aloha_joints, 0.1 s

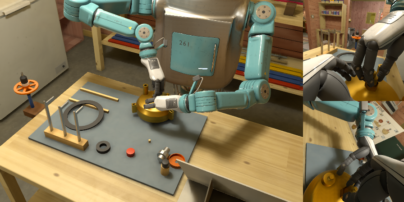R joints 112 46 -111 141 52 -61 73, 385 -99 110, 0 0 -100, 83 56 0, 13, tips 15 32 124, 21 59 126, 3 60 126. L joints 50 8 -41 84 86 -76 1, 419 -82 87, -62 -43 -66, -50 86 -9, 66, tips 16 -7 125, 21 -87 125, 4 -88 125. Torso joints 291. Base. Camera 1243 112 792, -75 -20 -64, -27 96 1
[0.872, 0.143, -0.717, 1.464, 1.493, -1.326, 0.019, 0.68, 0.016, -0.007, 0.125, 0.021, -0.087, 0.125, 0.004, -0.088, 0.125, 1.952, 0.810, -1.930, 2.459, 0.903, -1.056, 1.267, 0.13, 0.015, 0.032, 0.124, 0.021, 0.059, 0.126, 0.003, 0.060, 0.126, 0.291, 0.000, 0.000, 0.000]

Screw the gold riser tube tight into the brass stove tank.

[0.867, 0.146, -0.720, 1.465, 1.484, -1.324, 0.020, 0.68, 0.010, -0.007, 0.124, 0.021, -0.087, 0.125, 0.002, -0.085, 0.126, 1.901, 0.623, -1.854, 2.473, 0.895, -1.483, 1.826, 0.00, 0.015, 0.044, 0.120, 0.021, 0.050, 0.123, 0.004, 0.053, 0.124, 0.289, 0.000, 0.000, 0.000]
